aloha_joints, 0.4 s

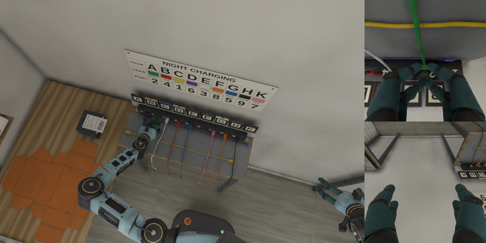R joints 28 77 21 132 -91 109 128, 391 -349 1230, 57 0 -82, 0 100 0, 112, tips 19 -66 131, 19 66 131, -19 66 131, -19 -66 131. L joints 81 81 -118 101 -6 -20 10, 555 431 898, 83 1 -56, -1 100 0, 10, tips 19 12 130, 19 -14 131, -19 -6 130, -19 5 130. Torso joints 738. Base. Camera 150 156 2227, 32 9 -94, 27 -96 0
[1.420, 1.411, -2.058, 1.765, -0.109, -0.346, 0.178, 0.09, 0.019, 0.012, 0.130, 0.019, -0.014, 0.131, -0.019, -0.006, 0.130, -0.019, 0.005, 0.130, 0.482, 1.343, 0.366, 2.297, -1.587, 1.895, 2.240, 1.00, 0.019, -0.066, 0.131, 0.019, 0.066, 0.131, -0.019, 0.066, 0.131, -0.019, -0.066, 0.131, 0.738, 0.000, 0.000, 0.000]

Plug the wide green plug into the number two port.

[1.347, 1.414, -1.998, 1.757, -0.294, -0.345, 0.342, 0.00, 0.019, 0.002, 0.127, 0.019, 0.003, 0.123, -0.019, 0.008, 0.123, -0.019, -0.009, 0.123, 0.482, 1.343, 0.366, 2.298, -1.587, 1.895, 2.240, 1.00, 0.019, -0.066, 0.131, 0.019, 0.066, 0.131, -0.019, 0.066, 0.131, -0.019, -0.066, 0.131, 0.738, 0.000, 0.000, 0.000]
